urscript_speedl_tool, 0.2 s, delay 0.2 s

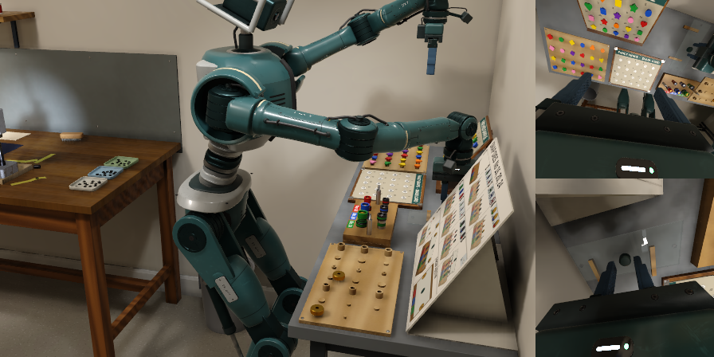R 460 608 1393, 1 100 0, -96 1 28, 32. L 455 312 1693, 0 100 0, -26 0 -97, 110. Base. Camera 655, 0 36 93, 100 1 0

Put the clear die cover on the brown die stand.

speedl(in_tool([-0.003, -0.001, 0.034, 0.00, 0.00, 0.00]), a=5) # right
rq_move(182) # right
speedl(in_tool([0.000, 0.000, 0.000, 0.00, 0.00, 0.00]), a=5) # left
rq_move(0) # left
set_base([0.000, 0.000, 0.00])
